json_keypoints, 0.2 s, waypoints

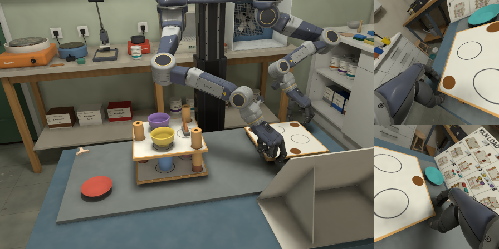R 585 46 46, 0 0 -100, 71 70 0, 41, tips 15 20 124, 24 75 125, 6 76 125, -10 40 65, -21 39 59. L 358 275 46, 0 0 -100, -71 -71 0, 41, tips 15 -21 124, 24 -76 125, 7 -77 125, -10 -40 65, -21 -39 59. Base. Camera 1369 -364 649, -87 13 -48, 17 98 -3
{"right": {"points": [585.5, 46.3, 166.4, 563.4, 24.8, 46.5, 606.7, 67.6, 46.3], "thumb": [15.1, 19.8, 124.2], "index": [23.8, 75.2, 124.9], "middle": [6.3, 76.0, 124.8], "ring": [-9.6, 40.4, 65.1], "little": [-21.0, 39.2, 59.0]}, "left": {"points": [358.4, 274.6, 166.2, 336.8, 253.1, 46.2, 379.6, 295.9, 46.1], "thumb": [15.2, -20.8, 124.3], "index": [23.9, -76.1, 125.4], "middle": [6.5, -76.6, 125.2], "ring": [-9.9, -40.3, 65.3], "little": [-21.2, -39.0, 59.0]}, "base": [0.0, 0.0, 0.000]}

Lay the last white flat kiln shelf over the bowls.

{"right": {"points": [585.6, 45.9, 156.8, 565.8, 26.6, 36.9, 604.9, 65.0, 36.8], "thumb": [15.0, 22.3, 124.0], "index": [23.8, 73.9, 125.3], "middle": [6.3, 74.6, 125.2], "ring": [-9.6, 40.4, 65.0], "little": [-20.8, 39.6, 59.1]}, "left": {"points": [358.4, 274.3, 156.8, 335.7, 251.8, 36.9, 380.8, 296.9, 36.8], "thumb": [15.2, -17.2, 124.6], "index": [23.9, -75.8, 125.4], "middle": [6.6, -76.4, 125.2], "ring": [-9.9, -40.3, 66.5], "little": [-20.5, -39.1, 59.1]}}
